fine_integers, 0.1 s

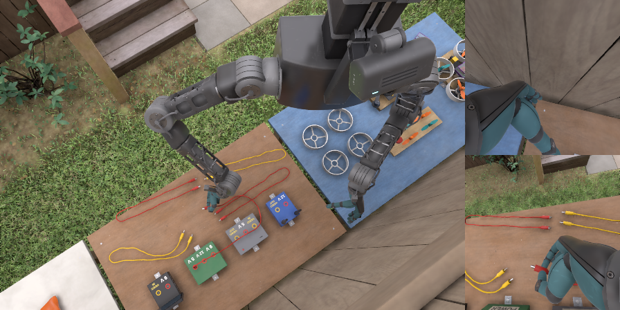R 359 -415 95, 73 -31 -61, -67 -19 -72, 0, tips 18 36 106, 19 56 108, 6 45 62, -10 43 56. L 396 106 174, 25 -58 -78, -44 -78 44, 96, tips 15 12 123, 21 -106 124, 4 -106 125, -13 -107 122. Base. Camera 545 -295 1530, -28 -1 -96, 2 100 -2
35895,-41465,9507,-18611,17660,-11889,0,1818,3560,10585,1856,5619,10760,648,4469,6250,-995,4301,5565,39588,10643,17355,24891,-4866,5042,9600,1504,1197,12309,2111,-10565,12424,396,-10619,12530,-1256,-10691,12154,0,0,0

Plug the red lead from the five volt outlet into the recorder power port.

36156,-40051,10475,-15430,18293,-11832,16,1940,4887,9839,2162,4260,9937,649,4478,6253,-992,4225,5629,39593,10649,17354,24899,-4864,5046,9600,1502,1195,12310,2112,-10562,12425,396,-10616,12531,-1258,-10692,12153,0,-2,0
